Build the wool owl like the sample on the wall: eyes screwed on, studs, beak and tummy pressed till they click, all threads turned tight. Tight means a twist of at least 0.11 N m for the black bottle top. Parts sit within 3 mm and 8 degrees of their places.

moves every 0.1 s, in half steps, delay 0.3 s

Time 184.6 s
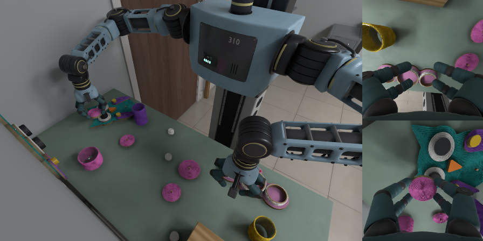C546 R409639395498600499584502554042t519472631i519529631m481530631r481471631e436571463 L539632306500600500412500548035t518526610i519474610m481475610r481526610e613561294

R582520577503504496500
R558530553e531480533
R534536534
R518532517
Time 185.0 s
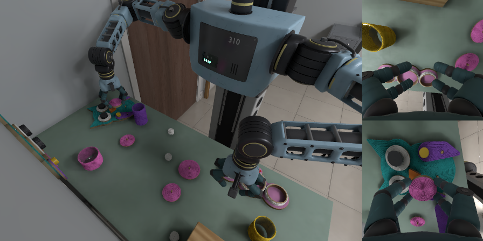C546 R427640412498600500586501552042t519472631i519529631m481530631r481471631e446562480 L540632306500600500412500548035t518526610i519474610m481475610r481526610e613561294

R508524507
R504514503
hold
hold
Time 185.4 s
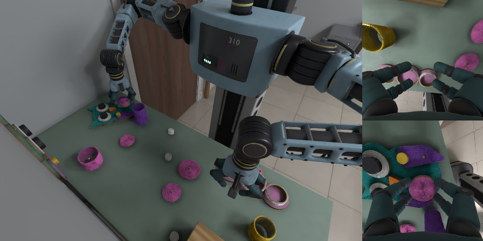C546 R432646417500600500586500551042t519472631i519529631m481530631r481471631e450559485 L539632306500600500412500548035t518526610i519474610m481475610r481526610e613561294

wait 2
R500502500
R498506501
R498508501
R498510501
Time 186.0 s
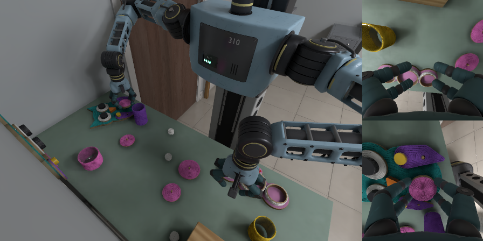C546 R433647417500600500586500551042t519472631i519529631m481530631r481471631e450559484 L539632306500600500412500548035t518526610i519474610m481475610r481526610e613561294

R500510500
R500510500
R503508501
R503508501
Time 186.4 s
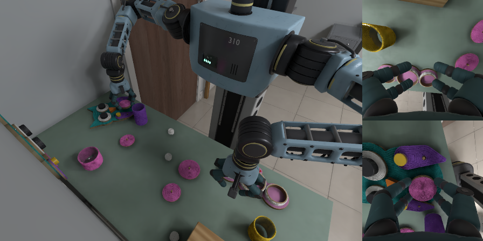C546 R432649417500600501586500551042t519472631i519529631m481530631r481471631e449560484 L539632306500600500412500548035t518526610i519474610m481475610r481526610e613561294

R501506502
hold
hold
hold
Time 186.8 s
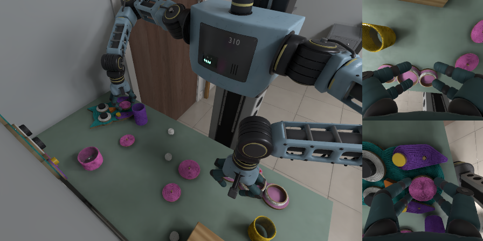C546 R432650417500600500586500551042t519472631i519529631m481530631r481471631e449560483 L539632306500600500412500548035t518526610i519474610m481475610r481526610e613561294

Rt500502500i500496500m500496500r500503500
R503496501t500501500i500501500m500501500r500501500
R503488501t500498500i500502500m500502500r500498500
R503480501t500496500i500504500m500504500r500496500
R501476502t500496500i500504500m500504500r500496500
R501476502t500501500i500494500m500494500r500506500
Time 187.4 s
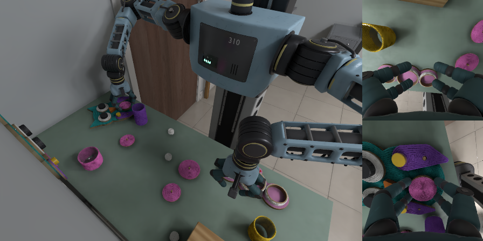C546 R432651417500600501586500551043t519471631i519530631m481530631r481471631e449560483 L539632306500600500412500548035t518526610i519474610m481475610r481526610e613561294

Rt500501500i500488500m500488500r500512500
R502490499t500501500r500512500
R502494499t500499500i500488500m500488500r500512500
Rt500503499i500498499m500498499r500502499
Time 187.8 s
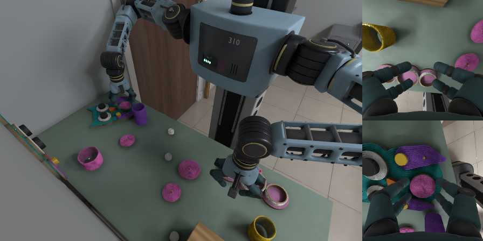C546 R432647418500600500586500551049t519468631i519533631m481533631r481468631e450559484 L539632306500600500412500548035t518526610i519474610m481475610r481526610e613561294

Rt500508499i500495498m500494498r500506498
R501500502t500511500i500495500m500495500r500504500
R501502502t500511501i500497501m500496501
R501504502t500509501i500498501m500497501
